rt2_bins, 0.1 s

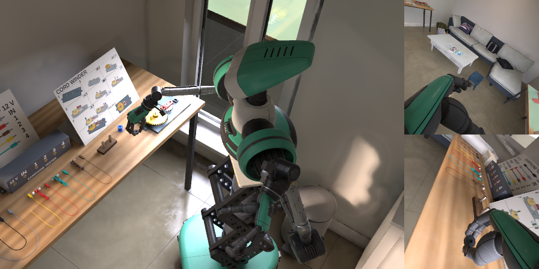R 414 -399 47, 5 -3 -100, 92 38 3, 18, tips 15 30 124, 24 61 125, 6 63 126, -10 42 56, -22 42 51. L 222 502 569, 85 -1 -53, 8 -98 15, 96, tips 15 12 123, 21 -106 124, 4 -106 125, -13 -107 122, -28 -104 102. Base. Camera 496 1119 1613, -18 -67 -72, -98 18 8

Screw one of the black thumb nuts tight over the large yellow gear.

0 119 123 137 123 126 148 248 129 130 127 128 126 127 128 127 128 128 128 128 128 128 128 128 128 128 128 128 128 0 128 128 128 128 128 128 128 128 128 128 128 128 128 128 128 128 128 128
